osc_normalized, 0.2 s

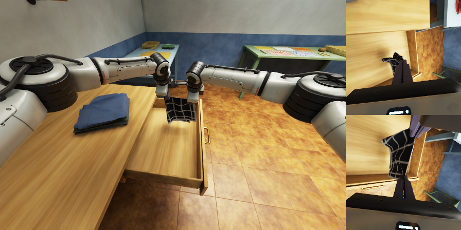R 693 -106 901, 51 -8 -86, 85 -14 51, 3. L 713 30 923, 50 -8 -86, 85 -13 51, 2. Base. Head 0 42. Camera 154 0 1287, 74 0 -67, 0 -100 0

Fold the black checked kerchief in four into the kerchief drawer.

[0.081, -0.021, -0.150, -0.006, -0.024, 0.000, 1.00, 0.085, -0.019, -0.152, 0.002, -0.026, -0.001, 0.99, 0.000, 0.000, 0.000, 0.000, 0.000]
